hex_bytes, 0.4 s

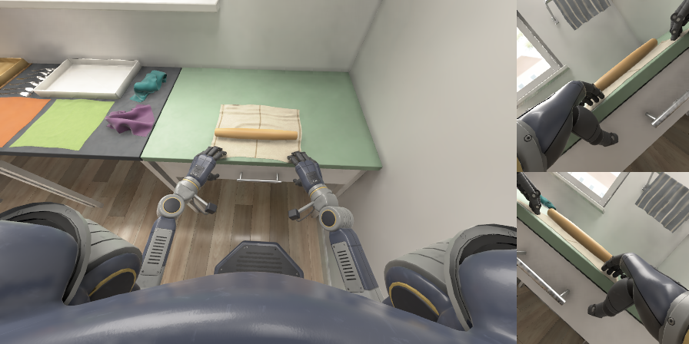R 130 552 326, -19 77 61, -23 -64 74, 76, tips 15 2 125, 21 93 125, 4 93 125, -12 93 122, -27 92 108. L -147 552 348, 25 76 60, -29 65 -70, 77, tips 15 -1 125, 21 -93 125, 4 -93 125, -13 -93 122, -28 -94 108. Base. Head 3 60. Camera 1335, 0 87 50, 100 0 0

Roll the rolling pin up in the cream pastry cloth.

8137D27E08008008003F680080080080080080080B7F17FF80080080080080080081A8317D28008008005C08008008007F480C8007F28047FF800800800800800800800800800800800
